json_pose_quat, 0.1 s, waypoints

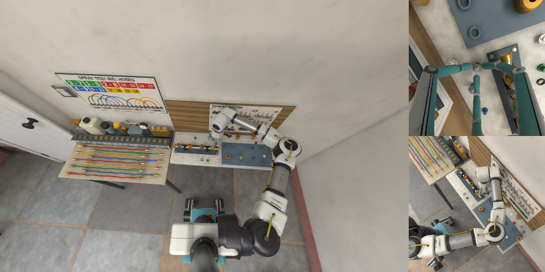R 594 -84 29, 9 0 -100, -60 80 -6, 24, tips 0 -18 200, 16 9 200, -16 9 200. Base. Camera 127 -6 979, 47 1 -88, 1 -100 0
{"arm": {"position": [0.594, -0.084, 0.029], "rotation": [0.043, -0.316, 0.948, -0.016], "gripper": 0.024, "thumb": [0.000, -0.018, 0.200], "index": [0.016, 0.009, 0.200], "middle": [-0.016, 0.009, 0.200]}, "base": [0.000, 0.000, 0.000]}

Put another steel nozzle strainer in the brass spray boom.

{"arm": {"rotation": [0.038, -0.314, 0.948, -0.015], "gripper": 0.013, "thumb": [0.000, -0.013, 0.200], "index": [0.010, 0.006, 0.200], "middle": [-0.011, 0.006, 0.200]}}
